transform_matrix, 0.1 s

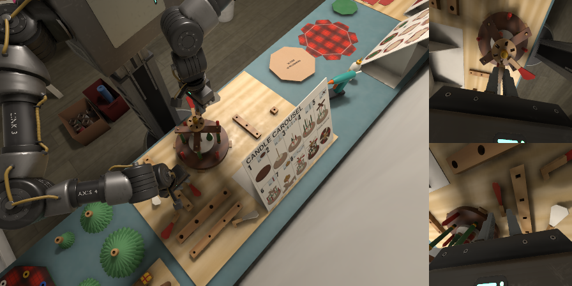R 452 -257 89, 4 25 -97, -18 -95 -25, 26. L 382 -43 263, 1 -1 -100, -99 12 -1, 11. Base. Camera 712 -303 877, -31 28 -91, 77 63 -7
right matrix: 0.983 -0.178 0.039 0.452 -0.182 -0.952 0.246 -0.257 -0.007 -0.249 -0.968 0.089; gripper: 0.026
left matrix: -0.125 -0.992 0.011 0.382 -0.992 0.125 -0.007 -0.043 0.006 -0.012 -1.000 0.263; gripper: 0.011
base: 0.000 0.000 0.000

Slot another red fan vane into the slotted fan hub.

right matrix: 0.984 -0.176 0.040 0.453 -0.181 -0.952 0.247 -0.256 -0.005 -0.250 -0.968 0.085
left matrix: -0.116 -0.993 0.002 0.381 -0.993 0.116 -0.005 -0.043 0.005 -0.003 -1.000 0.253; gripper: 0.000
